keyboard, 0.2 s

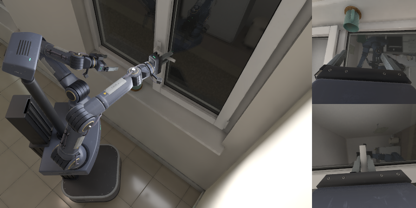R 109 860 835, 76 1 65, 0 100 -1, 16. L -224 1054 951, 66 55 51, -62 1 78, 109. Camera 2298, 4 84 53, 100 -5 0

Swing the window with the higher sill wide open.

R> a16 s34 q4 x16 L> s1
